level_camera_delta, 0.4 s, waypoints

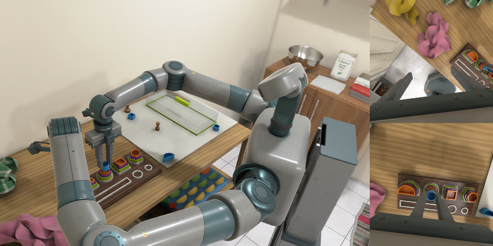R -211 920 986, 0 100 0, 68 0 73, 31. L -239 797 678, 1 100 0, -13 0 99, 128. Base. Camera 1023, 6 58 81, 99 -11 0

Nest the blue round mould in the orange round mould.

R499514501500500500490 L500500500 B500500500
